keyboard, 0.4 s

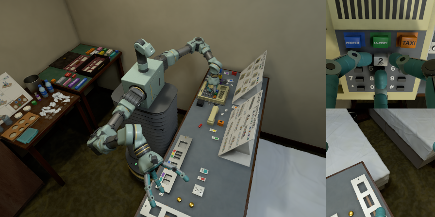R -28 745 316, 51 49 -71, -84 44 -31, 142, tips 0 -82 147, 71 41 147, -71 41 147. L 331 1128 1278, 0 100 0, 10 0 -99, 22, tips 0 22 146, 19 -11 146, -12 -6 143. Base. Camera 1182, -4 71 70, 100 6 0

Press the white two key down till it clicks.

L> r2 z5 index -2 2 0 middle -7 -4 2
